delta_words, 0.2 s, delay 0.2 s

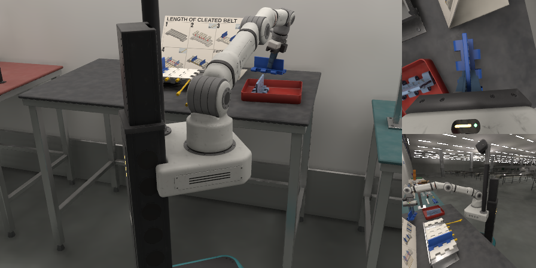R 309 506 1939, -21 97 13, 54 0 84, 8. Base. Camera 585, -1 40 92, 100 2 0

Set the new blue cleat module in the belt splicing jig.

R left 41 up 68 near 9 cw 9 close 8 B500500500
